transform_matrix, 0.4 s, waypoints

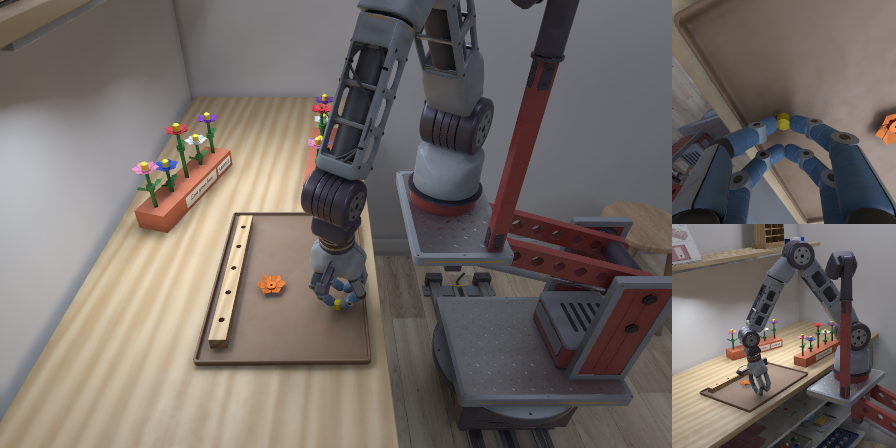R 556 321 33, -6 -17 -98, 95 -31 0, 11, tips 18 -14 146, 18 13 146, -18 7 146, -18 -6 146. Base. Camera 576 927 658, -1 -80 -60, -100 1 1
matrix: 0.304 0.951 -0.058 0.556 0.935 -0.310 -0.172 0.321 -0.181 -0.002 -0.983 0.033; gripper: 0.011; thumb: 0.018 -0.014 0.146; index: 0.018 0.013 0.146; middle: -0.018 0.007 0.146; ring: -0.018 -0.006 0.146
base: 0.000 0.000 0.000

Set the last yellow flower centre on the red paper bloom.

matrix: 0.253 0.966 -0.048 0.565 0.951 -0.257 -0.174 0.194 -0.181 -0.002 -0.984 0.111; gripper: 0.000; thumb: 0.018 -0.010 0.145; index: 0.018 0.008 0.144; middle: -0.018 0.003 0.144; ring: -0.018 -0.002 0.144
